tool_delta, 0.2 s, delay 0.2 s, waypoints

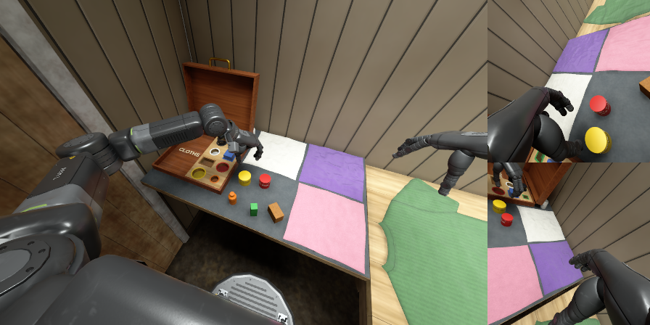R 424 328 259, 0 100 0, -29 0 96, 96, tips 15 -12 123, 21 106 124, 4 106 125, -13 107 122, -28 104 102. L 16 478 436, 0 100 0, -91 1 -41, 50, tips 15 -14 124, 24 -79 125, 6 -80 125, -10 -40 66, -21 -40 59. Base. Head 18 48. Camera 1430, 0 75 66, 100 0 0

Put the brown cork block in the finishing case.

R499500500500500500500t500500500i500500500r500500500 L567497500499499495499t500500500i500500500m500500500r500500499l499500499 B500500500
